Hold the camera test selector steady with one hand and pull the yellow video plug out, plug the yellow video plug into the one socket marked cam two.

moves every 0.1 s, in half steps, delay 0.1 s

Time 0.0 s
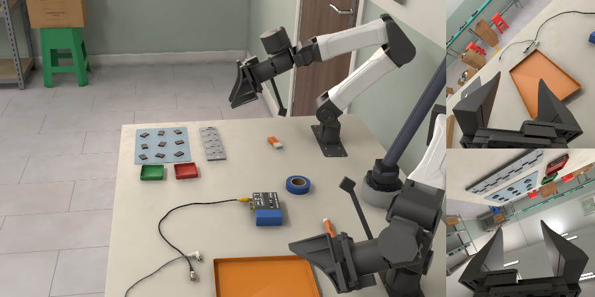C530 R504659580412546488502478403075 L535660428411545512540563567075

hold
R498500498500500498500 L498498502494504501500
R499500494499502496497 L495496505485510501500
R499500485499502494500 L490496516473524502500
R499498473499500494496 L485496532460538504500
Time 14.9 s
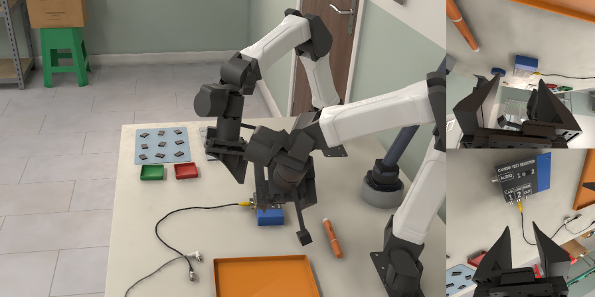C530 R510671505490596473504473404045 L533669473495578562400500492075

R499466506 L506474491
R500474502 L500482498
hold
hold
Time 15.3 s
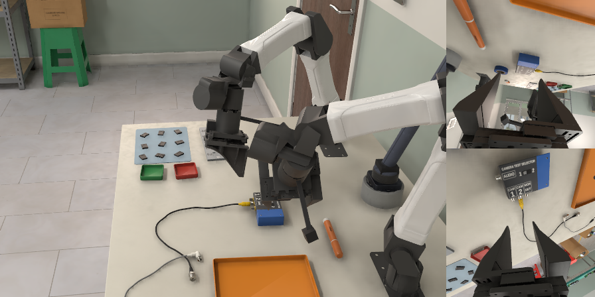C530 R510669506491596473504474404045 L535667471496578562400500493075

hold
hold
hold
hold
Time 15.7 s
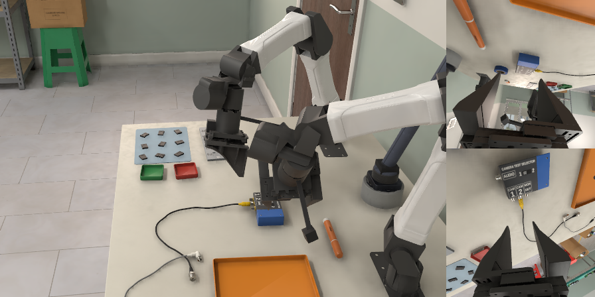C530 R510669506491596473504474404045 L535667471496578562400500492075

hold
hold
hold
hold
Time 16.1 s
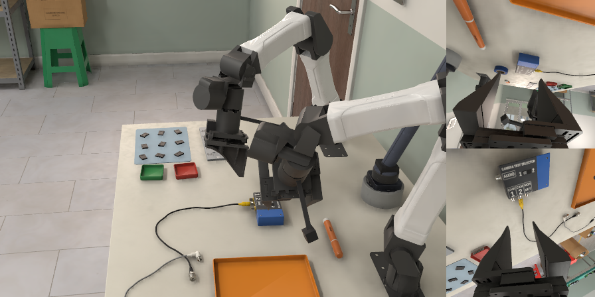C530 R510669506491596473504474404045 L535667471496578562400500492075

done
